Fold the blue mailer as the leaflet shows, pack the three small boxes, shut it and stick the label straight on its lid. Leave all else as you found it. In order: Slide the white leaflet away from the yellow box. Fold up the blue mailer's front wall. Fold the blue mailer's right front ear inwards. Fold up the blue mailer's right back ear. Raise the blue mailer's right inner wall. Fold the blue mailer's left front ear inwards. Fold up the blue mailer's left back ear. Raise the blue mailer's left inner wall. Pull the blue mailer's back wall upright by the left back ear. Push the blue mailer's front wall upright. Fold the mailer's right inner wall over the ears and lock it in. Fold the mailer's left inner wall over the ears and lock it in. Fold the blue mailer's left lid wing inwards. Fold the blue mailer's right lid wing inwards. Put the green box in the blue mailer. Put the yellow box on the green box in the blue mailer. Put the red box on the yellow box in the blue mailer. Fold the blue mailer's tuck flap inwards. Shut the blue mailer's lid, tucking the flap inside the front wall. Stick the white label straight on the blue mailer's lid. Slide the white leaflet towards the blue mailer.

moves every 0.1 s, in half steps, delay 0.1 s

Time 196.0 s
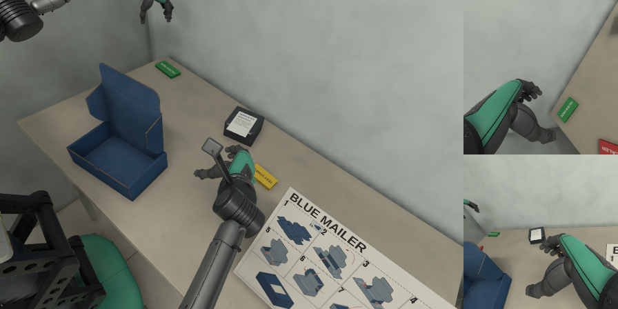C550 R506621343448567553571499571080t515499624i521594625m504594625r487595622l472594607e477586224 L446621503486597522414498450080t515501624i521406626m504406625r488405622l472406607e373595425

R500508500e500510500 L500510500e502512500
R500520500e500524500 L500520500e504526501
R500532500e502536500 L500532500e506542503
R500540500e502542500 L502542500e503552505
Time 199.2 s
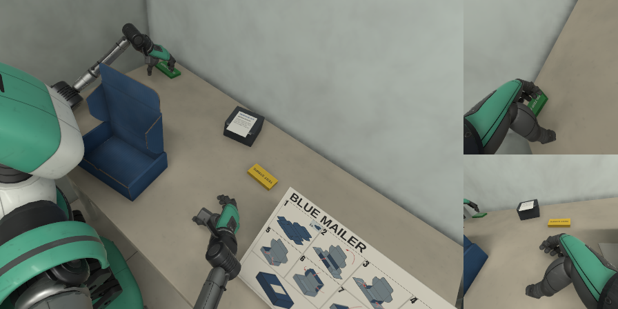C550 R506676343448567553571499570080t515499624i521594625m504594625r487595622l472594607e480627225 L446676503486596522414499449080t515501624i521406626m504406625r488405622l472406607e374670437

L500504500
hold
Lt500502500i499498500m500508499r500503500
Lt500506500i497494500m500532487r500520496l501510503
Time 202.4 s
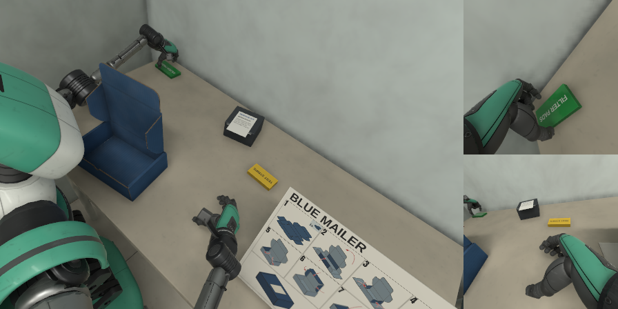C550 R506677343448567553571500570080t515499624i521594625m504594625r487595622l472594607e480627225 L450685529477594524431502428044t515494624i515413625m506456574r490460566l478461559e392657437

L500530498
L500518500
hold
L498506502
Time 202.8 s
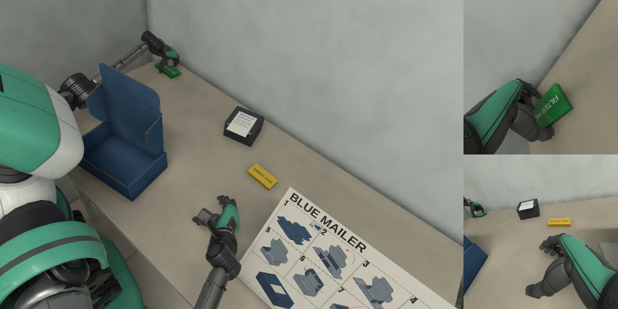C550 R506677343448567553571499570080t515499624i521594625m504594625r487595622l472594607e480627225 L450689529477594524431502428044t514494624i515413625m506456574r490459566l478461559e392659437

hold
Lt501499500i500502500
Lt501495500i500505500
Li500505500
Li500505500
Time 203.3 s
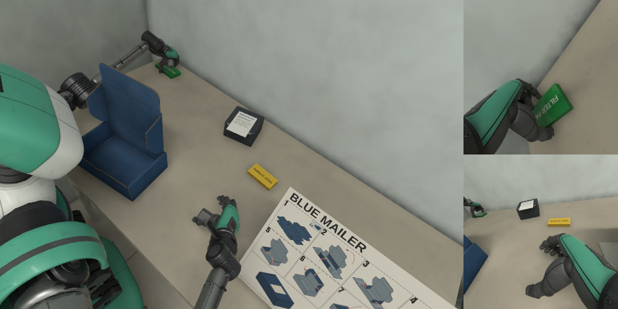C550 R506677343448567553571499570080t515499624i521594625m504594625r487595622l472594607e480627225 L450689529477594524431501428042t514493624i515416625m506456574r490459566l478461559e392659437

Lt501495500i500505500
Li500505500
Lt501495500i500505500
Lt501497500i500502500
Lt501493500i500505499m500500499r500500499l501500499
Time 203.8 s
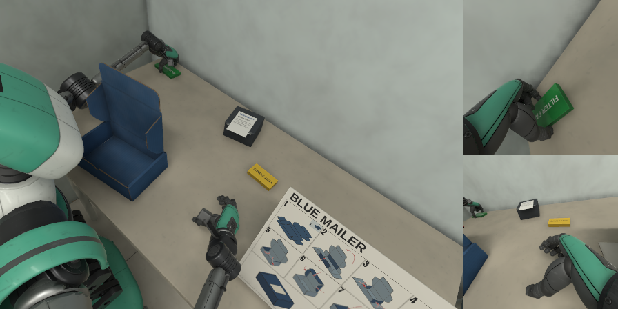C550 R506677343448567553571499570080t515499624i521594625m504594625r487595622l472594607e480627225 L450689529477594524431502428038t514492624i515422625m506456574r490459566l478461559e392659437

Lt502488500i501510499m500500497r500500497l501500497
Lt502486500i501510499
Li501511499m500500497r500500497l501500497
Lt502486499m500500497r500500497
Lt502486499m500500497r500500497l500500498
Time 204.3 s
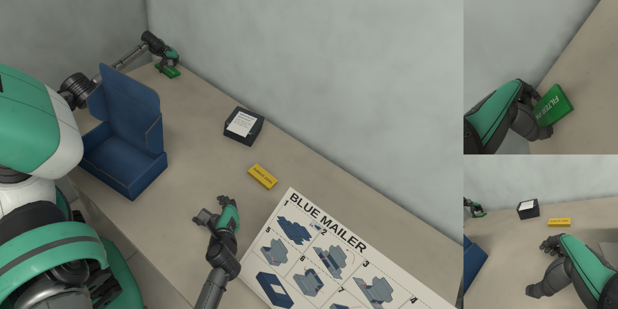C550 R506677343448567553571499570080t515499624i521594625m504594625r487595622l472594607e480627225 L450689529477594524431501428036t514491624i515423625m506456570r490460562l479460555e392659437

Lm500500497r500500497l500500498
hold
Lm500500497r500499497l500499498
hold
L500494502m500500497l500499498
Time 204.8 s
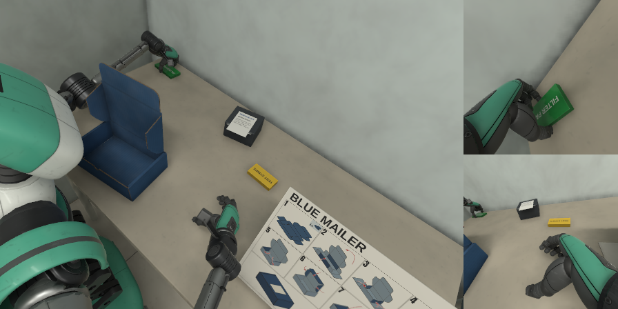C550 R506677343448567553571499570080t515499624i521594625m504594625r487595622l472594607e480627225 L450689529477594524431501428036t514491624i515423625m506456566r490459558l479460553e392659437

L500468502m500499498r500499498
L500440500500502500500
L499424494
L503436476500508500500i501512498m500500499r499498499l500499500
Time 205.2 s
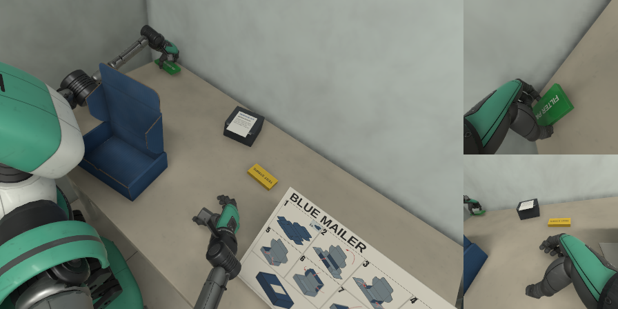C550 R506677344448567553571500570080t515499624i521594625m504594625r487595622l472594607e480627225 L450682529477594524430501428036t515490624i515423625m506455563r490458556l478459551e393656437

L506460446500518500500
L509482434500522500500
L505494454
hold
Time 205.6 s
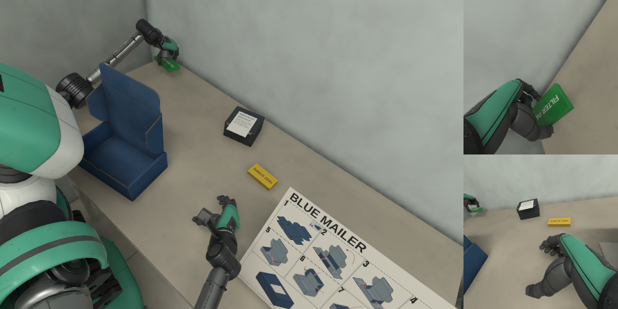C550 R506677343448567553571500570080t515499624i521594625m504594625r487595622l472594607e480627225 L451674520480594527423502436036t515490624i515423625m506455563r490457556l478458551e388660438

hold
hold
hold
R498488500e498496498 L498486498e498486498
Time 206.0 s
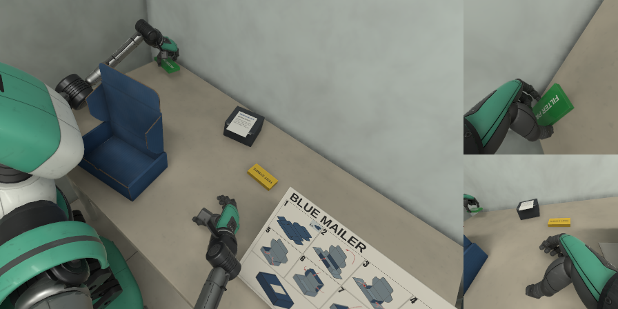C550 R506677343448567553571500570080t515499624i521594625m504594625r487595622l472594607e480627225 L451674519480594527423502436036t515490624i515423625m506455562r490457556l478458551e387662437

R498470498502500498500e497488493 L496466497t499487499e502466492
R498450498e496476491 L496442497502500498500e505444485
R496442497e497468493 L496436497e510434482
R496444497e499468496 L498442498e510432482
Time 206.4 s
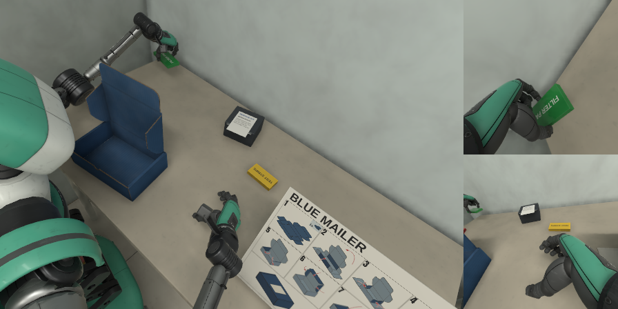C550 R506668343448566554571498570080t515499624i521594625m504594625r487595622l472594607e479623224 L451664519481594528423503436036t513490624i515423625m506455562r490457556l478458551e388652435

R500456500e500472498 L500458500e510436482
R502462500e502472498 L502466502e510436482
R502474502e504476501 L502478502e508438479
R502490500498500502500e504486503 L500492500500500502500e507458483
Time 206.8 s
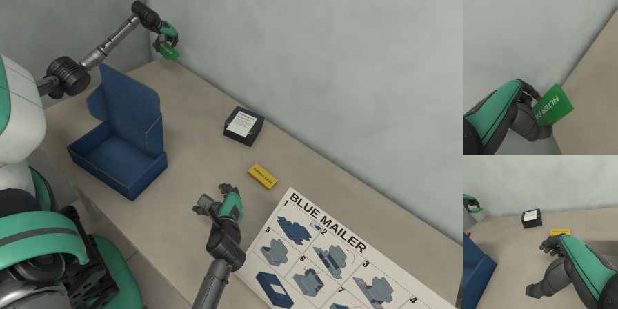C550 R506660343448566554571498571080t515499624i521594625m504594625r487595622l472594607e479619224 L451657519480594527423502437036t513490624i515423625m506455562r490457556l478458551e389642432

L502504500e506484491
L502510500
hold
hold
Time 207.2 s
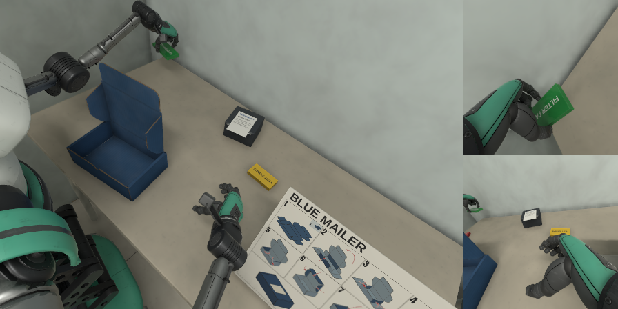C550 R507660344447567553571500571080t515499624i521594625m504594625r487595622l472594607e480617224 L451658519479594527423501437036t513490624i515423625m506455562r490457556l478458551e390637430

hold
B497499503
L500496500 B488494516
B475487534
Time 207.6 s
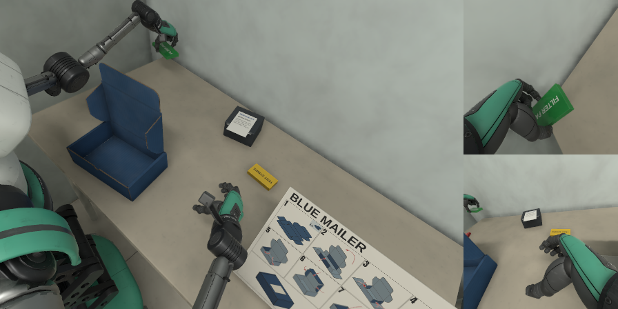C550 R506660344447567552570500571080t515499624i521594625m504594625r487595622l472594607e480617224 L448658519479594527424501436036t513490624i515423625m506455562r490457556l478458551e388637429

Lt502487499 B463481550
B458479555
B462481550
B474487535
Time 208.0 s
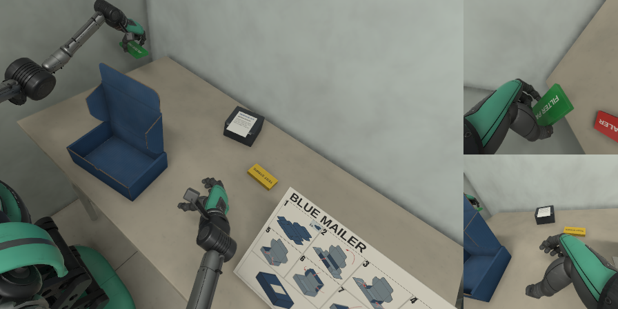C550 R493659345441567545560499580080t515499624i521594625m504594625r487595622l472594607e484617223 L414656511476594524432502426036t514490624i515423625m506455562r490457556l478458551e370637417

hold
hold
hold
hold
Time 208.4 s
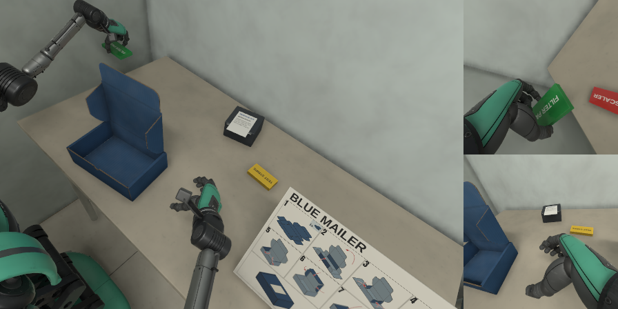C550 R490660345439567543557500582080t515499624i521594625m504594625r487595622l472594607e486617223 L405658508475594523435502424036t514490624i515423625m506455562r490457556l478458551e360637410

hold
hold
hold
hold
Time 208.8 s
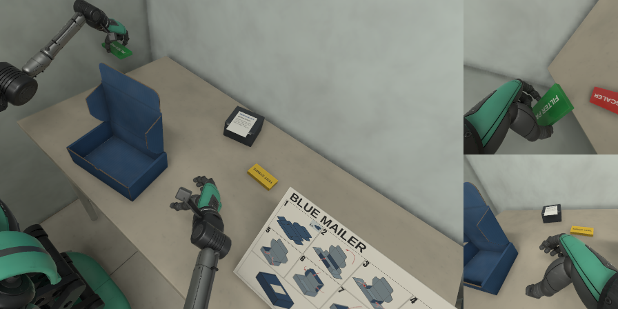C550 R490660345439567543557499582080t515499624i521594625m504594625r487595622l472594607e486617223 L404657508475594523435502424036t514490624i515423625m506455562r490457556l478458551e360637410

hold
hold
L485498460498504500500t500487499
L473502421494510501500
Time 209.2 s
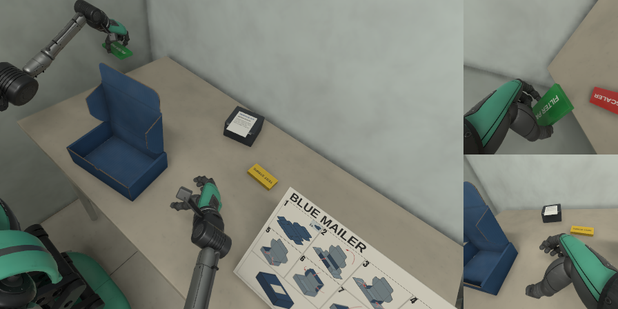C550 R490660345439567543557500582080t515499624i521594625m504594625r487595622l472594607e486617223 L404657508475594523435502424036t514490624i515423625m506455562r490457556l478458551e360637410

L461506395492512500500
L460502390492512500500
L459502388492512500500
L459504388489514502500
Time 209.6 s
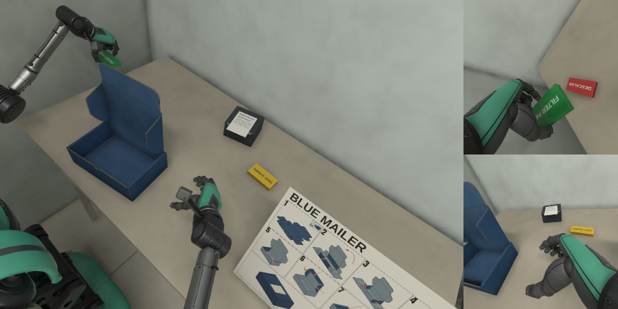C550 R490660345439567543557500582080t515499624i521594625m504594625r487595622l472594607e486617223 L396658485477595521429499430036t514490624i515423625m506455562r490457556l478458551e343656405

L459504388489514502500
L459504388487514502500
L458502390489512502500
L458502390489512502500
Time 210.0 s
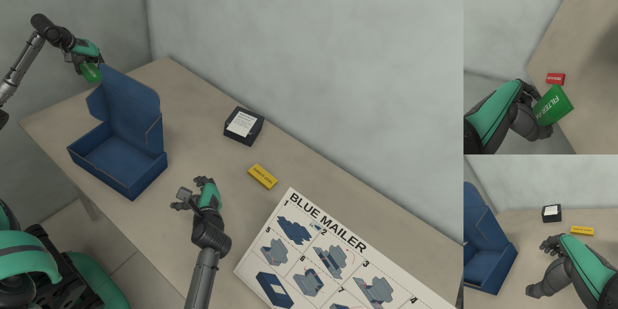C550 R490660345439567543557500582080t515499624i521594625m504594625r487595622l472594607e486617223 L388659466478596519423495436036t514490624i515423625m506455562r490457556l478458551e333662399

L460500390490512500500e440520464
L464498391490514500500e421500468
L476492395492516500500e413478477
L487484400492520498500e418466484
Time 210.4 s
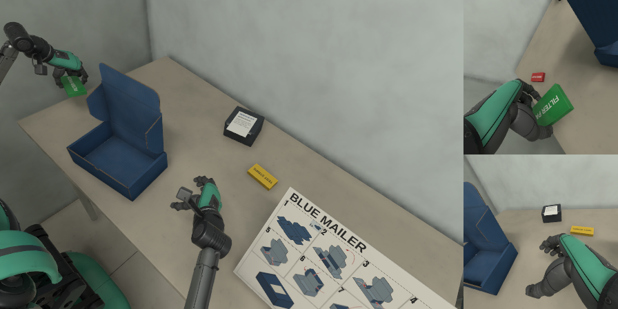C550 R490660345439567543557500582080t515499624i521594625m504594625r487595622l472594607e486617223 L381659444480597516418492444036t514490624i515423625m506455562r490457556l478458551e321667392

L500474406494522497500e428454492
L513466411495524495500e439446500
L529456416497526493500e467452514
L540448420500528492500e495464524
